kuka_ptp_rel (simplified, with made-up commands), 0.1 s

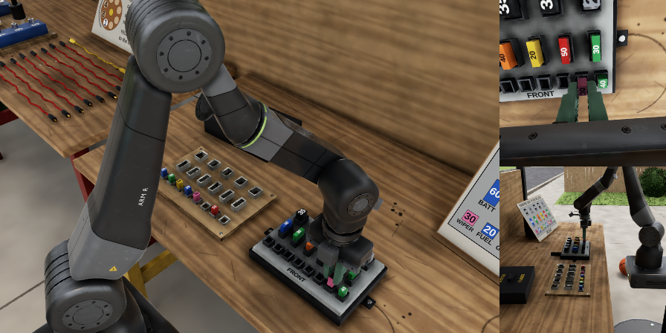R joints 25 33 97 0 49 -24, 430 -242 81, 0 0 -100, -1 -100 0, 11. Torso joints 449. Base. Camera -56 -493 795, 55 54 -64, 70 -72 -1

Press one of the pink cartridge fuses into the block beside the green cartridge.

PTP_REL {A1 -0.02, A2 0.41, A3 0.16, A4 0.00, A5 -0.57, A6 0.01}
GRIP(0.0)
